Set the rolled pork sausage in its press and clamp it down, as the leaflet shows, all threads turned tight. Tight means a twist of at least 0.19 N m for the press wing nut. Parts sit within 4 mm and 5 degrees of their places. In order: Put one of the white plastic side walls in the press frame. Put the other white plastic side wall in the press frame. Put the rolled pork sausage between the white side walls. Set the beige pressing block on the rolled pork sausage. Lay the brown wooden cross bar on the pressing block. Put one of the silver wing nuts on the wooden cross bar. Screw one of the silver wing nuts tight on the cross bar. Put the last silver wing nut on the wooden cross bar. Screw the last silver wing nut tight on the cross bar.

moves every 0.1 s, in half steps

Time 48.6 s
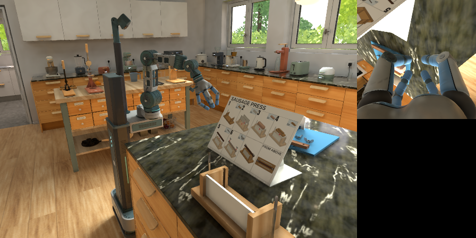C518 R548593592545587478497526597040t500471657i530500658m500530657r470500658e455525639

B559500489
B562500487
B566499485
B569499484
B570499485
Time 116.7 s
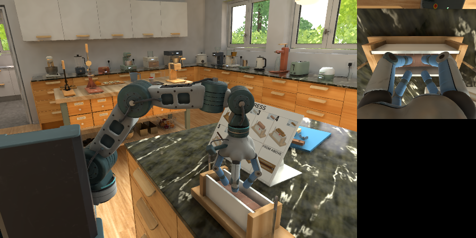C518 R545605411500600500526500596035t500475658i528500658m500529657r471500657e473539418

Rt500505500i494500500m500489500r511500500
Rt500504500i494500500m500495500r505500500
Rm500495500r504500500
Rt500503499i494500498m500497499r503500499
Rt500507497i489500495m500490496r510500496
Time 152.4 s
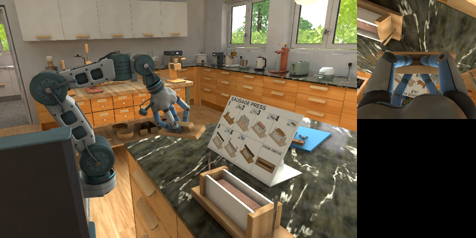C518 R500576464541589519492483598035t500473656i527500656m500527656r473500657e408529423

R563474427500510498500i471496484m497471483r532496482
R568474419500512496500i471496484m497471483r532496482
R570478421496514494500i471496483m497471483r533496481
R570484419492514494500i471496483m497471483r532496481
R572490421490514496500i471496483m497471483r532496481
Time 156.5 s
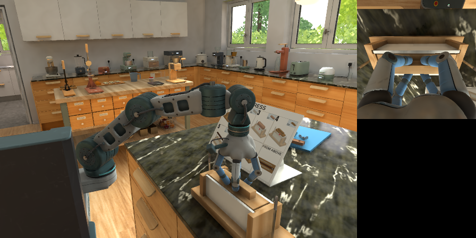C518 R545605410500600499527501596035t500473656i527500656m500527656r473500657e476550427

R500510500i472495484m496472484r532495482
R500510500i472495484m496472484r532495482
R500498500t499518492i472495484m496472484r531495482
Ri472495484m496472484r531495482
Rt499519491i472495484m496472484r532495481
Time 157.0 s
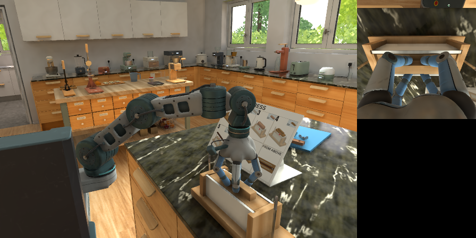C518 R545606411500600499527501596035t500473656i527500656m500527656r473500657e476551427

Ri472495484m496472484r532495481
Ri472495484m496472484r532495482
Ri472495484m496472484r531495482
R498500500t499517492i474497486m497475486r529497484
Rt500508497i488498495m498488495r514498494
Rt500499500i501500500m500501500r499500500
Rt500497500i503500500m500502500r498500500
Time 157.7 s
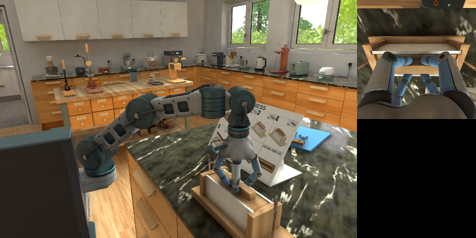C518 R545606411501600499527501596037t500472657i528500656m500529656r471500657e476551427

Rt500496500i504500500m500504500r496500500
Rt500493500i507500500m500507500r493500500
Rt500492501i508500501m500509501r492500500
Rt500495501i505500501m500505501r495500500
hold
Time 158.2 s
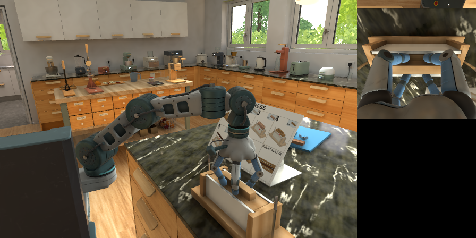C518 R545606411500600499527501596056t500463658i537500657m500538657r463500657e476551427

hold
R500488500
R500476504500498500500
R495466518500490498500
R490460536500482496500t500494500i506500500m500506500r494500500
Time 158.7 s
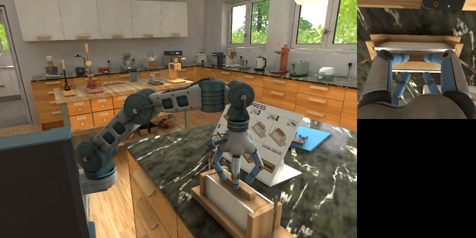C518 R545600413501600499522500597056t500462658i537500657m500538657r462500657e475547427

R481458555500472492500
R475460563502468492500
R469460569502464492500
R463460562500464492500
R457462564500464492500
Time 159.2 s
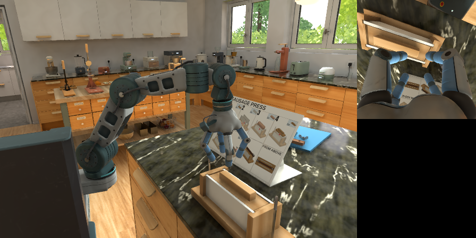C518 R538589429509600501492499600068t500457658i543500657m500543657r457500657e464536433

R451462566500464492500
R449462556500464492500
R447464554498464490500
R443468555498464490500e429474531
R443470553498464492500e431480519
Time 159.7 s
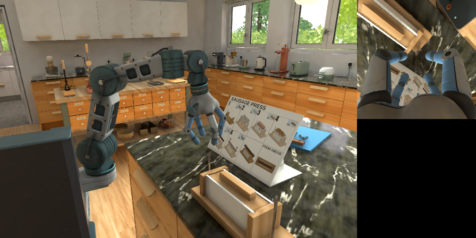C518 R525579445518598505460503592068t500457658i543500657m500543657r457500657e446528442

R444474543496466492500e433484519
R444480543496466492500e433488525
R444486547496464492500
R446490540496464492500
R448498536496466490500
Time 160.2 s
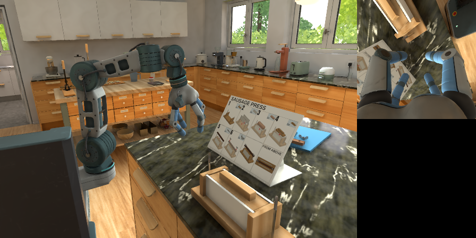C518 R511575456524597508433510574068t500457658i543500657m500543657r457500657e428525449

R448506536494466490500
R452516536494466490500
R456524534494466490500
R460534532492466490500
R464544532493466488500
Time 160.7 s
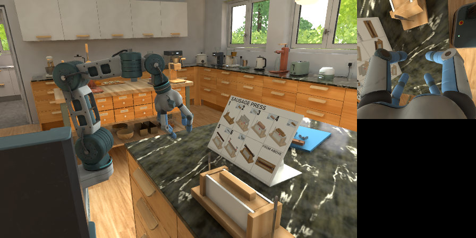C518 R499581466531594512415521549068t500457658i543500657m500544657r457500657e410526456

R470556533493466488500
R477568531493466488500
R483580531493466488500
R487584531492470490500
R493570526494476492500
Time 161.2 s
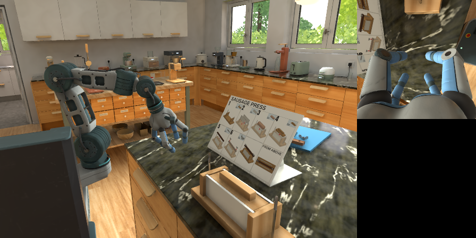C518 R494601474536592516408533521068t500457658i543500657m500544657r457500657e401527458

R497548518496484494500
R500524510
R500508504498498498500
hold
hold
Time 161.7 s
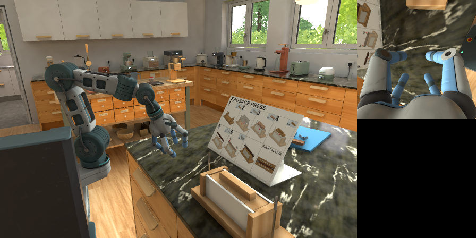C518 R494605476537591516408535515068t500457658i543500657m500544657r457500657e401527458

hold
B506500503
B517500509
B530500516
R496500504 B541501521
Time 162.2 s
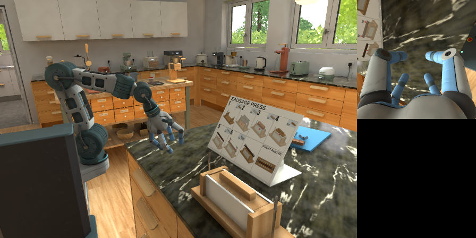C518 R489605487537591518407535512068t500457658i543500657m500544657r457500657e397527465

B549501526
B556501529
B562502532
B564502534
B564502533
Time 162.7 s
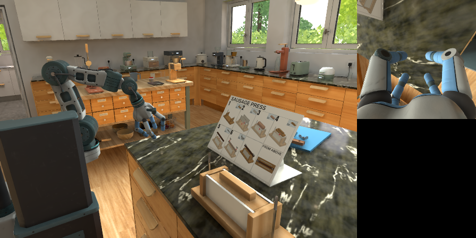C518 R465605527535591522406535501068t500457658i543500657m500544657r457500657e378527493

B561502531
B556502530
B549501525
B540501519
B529500514
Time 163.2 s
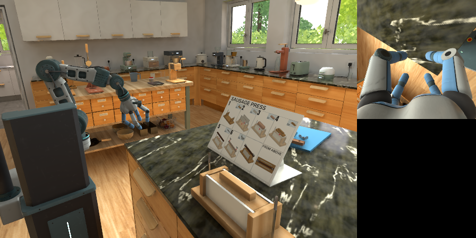C518 R442605558532591525407535492068t500457658i543500657m500544657r457500657e357527516

B517500508
hold
B503500497
B507500490
B513500483
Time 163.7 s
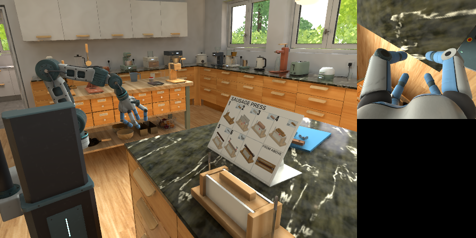C518 R440605561533591525407535493068t500457658i543500657m500544657r457500657e354527521

B518500477
R502500500 B522500470
B526499463
R500500500 B531499457
B536499453
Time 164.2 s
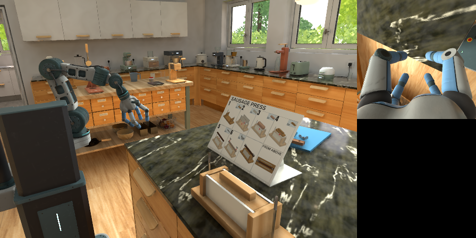C518 R442605561535591520407535505068t500457658i543500657m500544657r457500657e352527532

B540498449
R500500500 B543498442
B546497438
B550497434
B553496431
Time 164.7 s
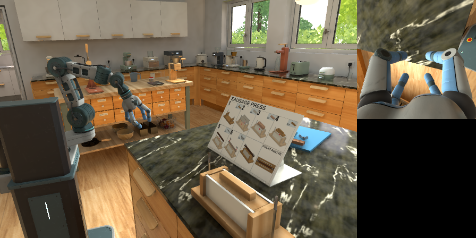C518 R446605561539591512410535526068t500457658i543500657m500544657r457500657e351527553

B556496428
R502500500500502500500 B558496425
B560495423
R500500500 B562495419
B563495419
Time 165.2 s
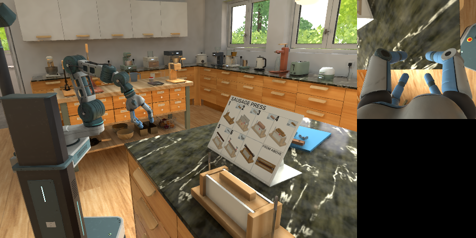C518 R451605559541591499422535552068t500457658i543500657m500544657r457500657e358527579

B564495419
B565495417
B565494416
B565494416
B565494418
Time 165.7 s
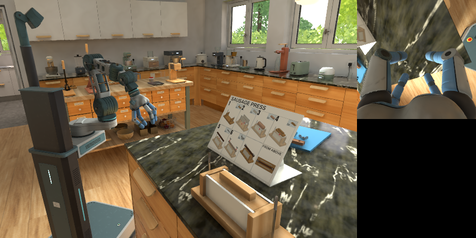C518 R456605557539591486443535574068t500457658i543500657m500544657r457500657e374527605

B564495420
B562495421
B561495422
B560495423
B557495427
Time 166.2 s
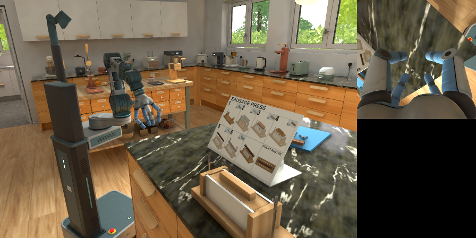C518 R460605553533591475468535588068t500457658i543500657m500544657r457500657e396527624

B554496431
R500500498 B552496435
B549496437
B546496441
B542497448
